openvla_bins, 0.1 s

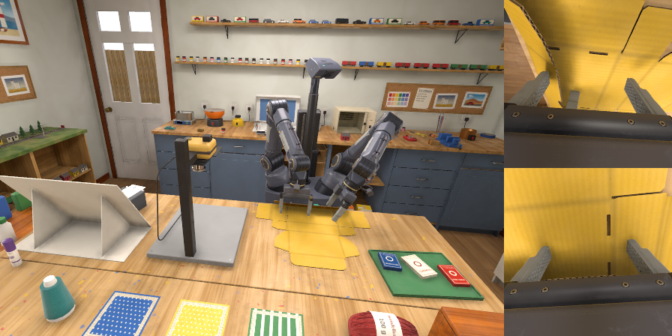R 190 193 1130, -4 95 30, -99 -7 11, 110. L 341 182 1083, -45 82 37, -9 37 -93, 110. Base. Camera 627, 3 -92 -39

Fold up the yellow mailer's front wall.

128 128 128 128 128 128 255 129 121 129 128 128 128 255 128 128 128
